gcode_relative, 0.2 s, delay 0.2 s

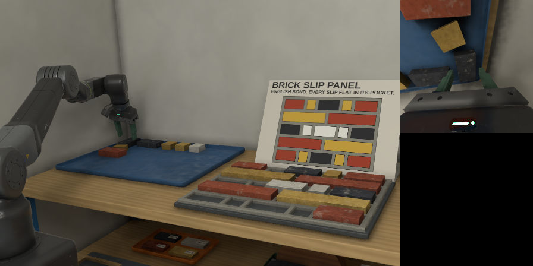R 853 269 53, 29 13 -95, -3 99 13, 61. Base. Camera -540 -918 440, 83 51 -22, 51 -86 -6

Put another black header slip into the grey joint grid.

G91 G1 X1.8 Y0.9 Z-5.3
